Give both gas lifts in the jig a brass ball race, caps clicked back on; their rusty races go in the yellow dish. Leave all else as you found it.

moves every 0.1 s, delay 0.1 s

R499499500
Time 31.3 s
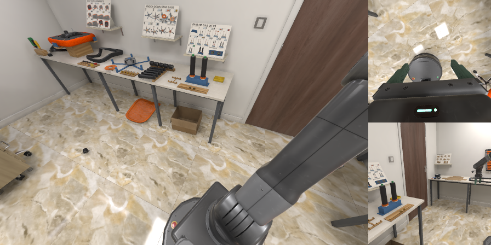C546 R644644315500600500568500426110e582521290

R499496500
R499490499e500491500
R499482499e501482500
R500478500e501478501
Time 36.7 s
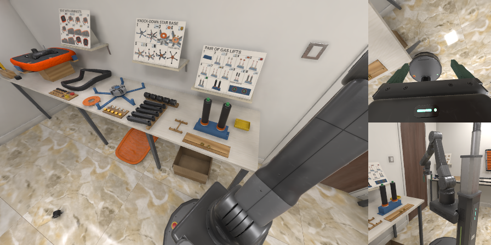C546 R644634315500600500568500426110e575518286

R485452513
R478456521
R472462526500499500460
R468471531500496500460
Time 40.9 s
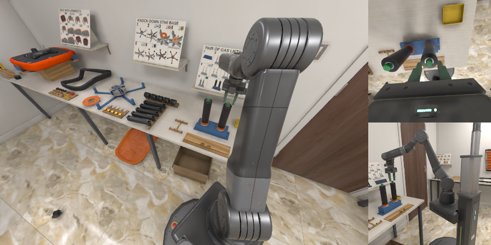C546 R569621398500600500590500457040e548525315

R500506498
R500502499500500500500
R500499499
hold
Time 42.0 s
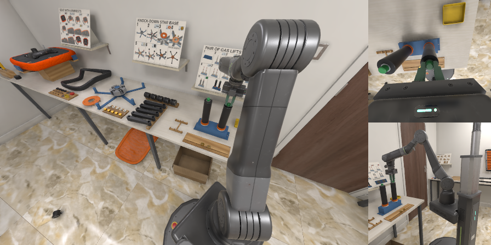C546 R569623397499600500591501458019e549525315

R503490497
R502490498
R502491498
R500491499
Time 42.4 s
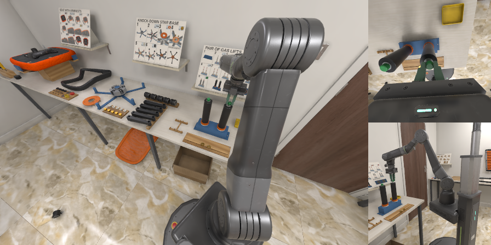C546 R570620397500600500591500458019e548524314

R500490499
R500490498
hold
R500497499
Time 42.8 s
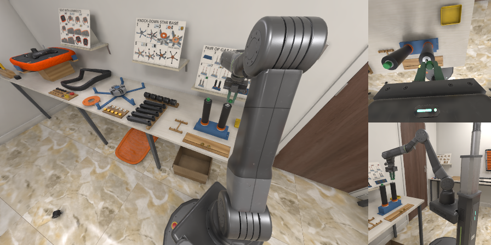C546 R570616397500600500591500458019e548524313

hold
hold
hold
R499496495
R498492489
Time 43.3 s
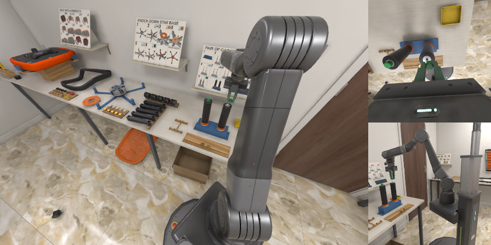C546 R570616397500600500591500458019e548523312

R494493477
R490499466
R489511462
R490524463
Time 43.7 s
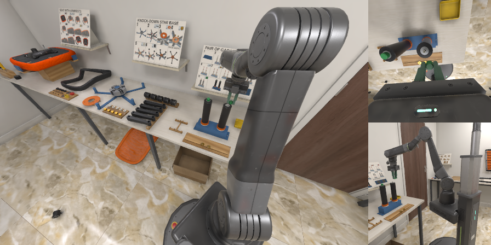C546 R567615386500600500591500458019e547518302

R492537469
R494545476
R495550482
R496552486
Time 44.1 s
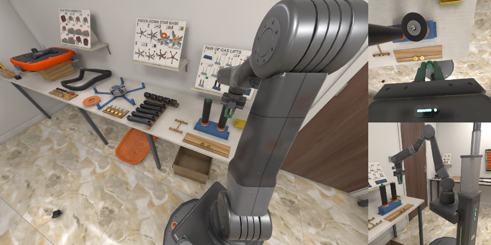C546 R564632374500600500591500457019e546519303

R498553490
R499553492
R499553494
R499553496
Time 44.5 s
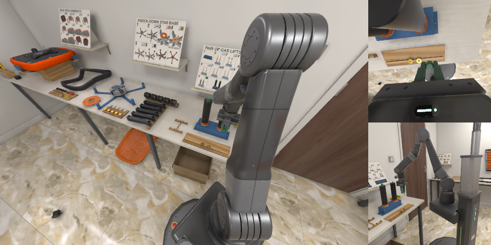C546 R562656370500600500591500458019e546526317

R499552497
R500550498
R500542498
R500532499
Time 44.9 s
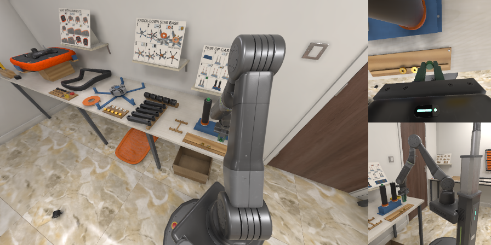C546 R562681369500600499591500458019e546538334

R500521499
R500513499
R501506499
R501502499500500500515
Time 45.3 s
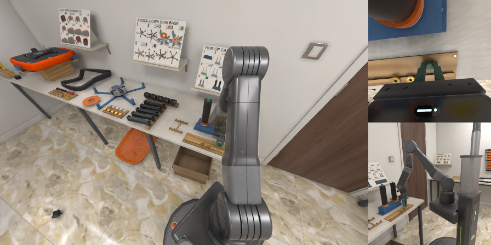C546 R562688369500600500591500458019e546543339

R500500499
hold
hold
hold
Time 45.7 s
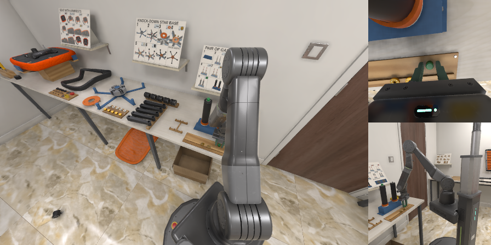C546 R562688369500600500591500458034e546543339

hold
R500493499
R500484499
R500471499
R500459499
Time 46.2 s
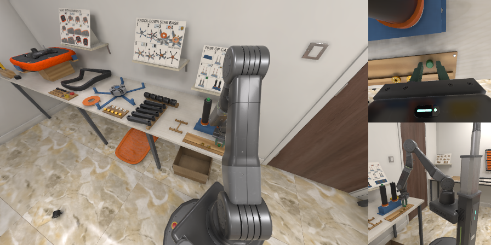C546 R562681369500600500591500458034e546538334

R500451499
R500448499
R500446499
R500446499
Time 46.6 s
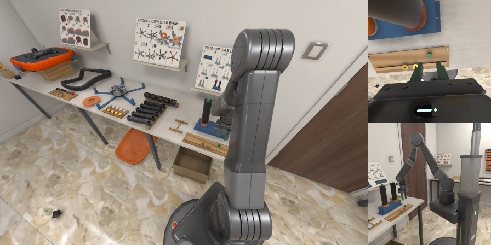C546 R562662369500600500591500458034e545525317

R501447500
R501447502
R501448504
R502449507500500500538
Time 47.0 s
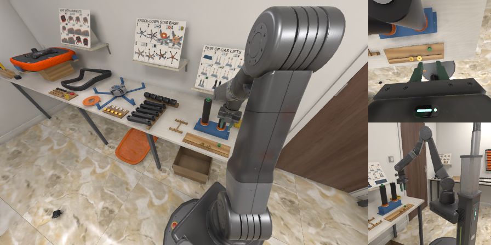C546 R562638370500600500591500458034e545518301

R503455513
R504464518
R505478524
R507491529
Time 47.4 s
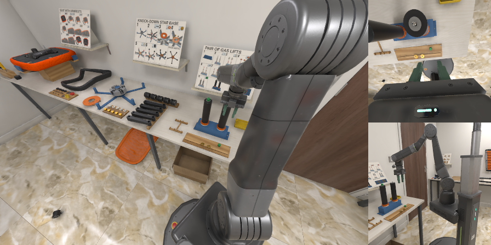C546 R564620377500600500591500457059e546517299

R508498537
R509500540
R507503532
R505507522
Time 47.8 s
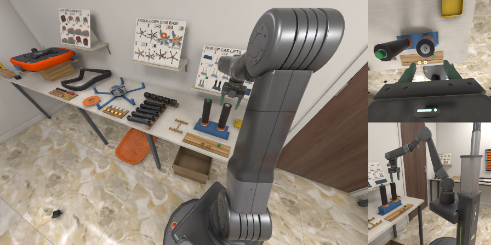C546 R567619392500600499591500458072e547523312

R503518512
R502529506
R501530502
R500524499501500500468
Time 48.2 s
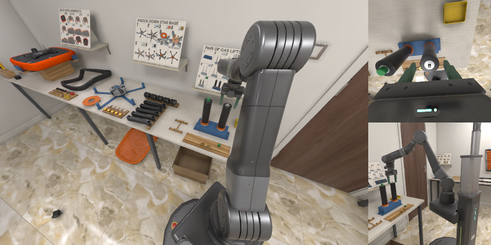C546 R568629398500600499591500457072e548527319

R500513498
R500505498
hold
hold
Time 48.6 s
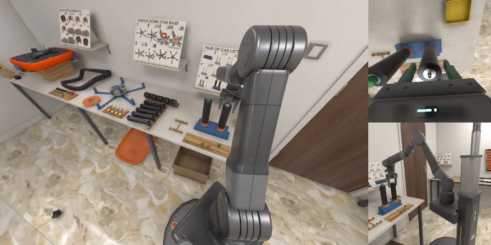C546 R568634398500600500591500457053e548528321

hold
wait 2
R499494499
R500489499
R500483499
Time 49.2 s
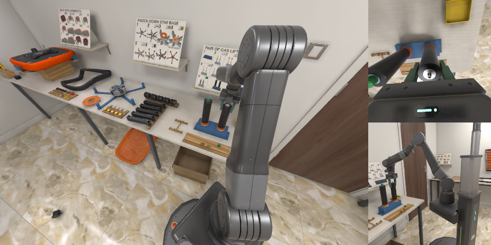C546 R568633398500600500591500457051e548528320

R500480499
R500480499
R500483499
hold
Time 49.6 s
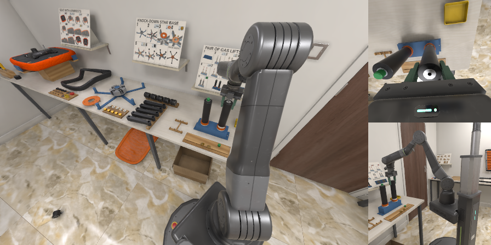C546 R568626398500600500591500457051e548526317

R500496499
hold
hold
hold
R500491498
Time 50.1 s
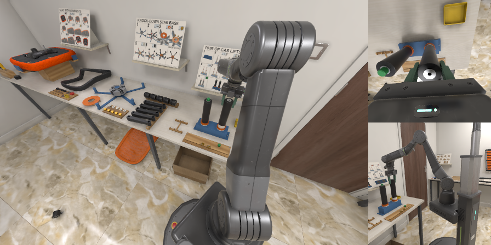C546 R568625398500600500591500457051e548526317

R500482498
R500467499
R500455499
R500448499
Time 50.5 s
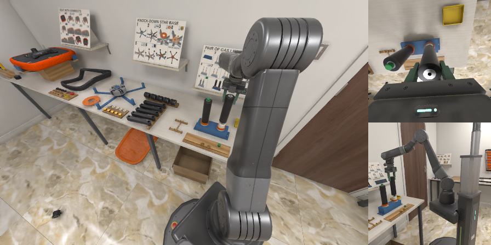C546 R568613398500600500591500457051e548523313

R500445499
R500444499
R499445498
R496446497
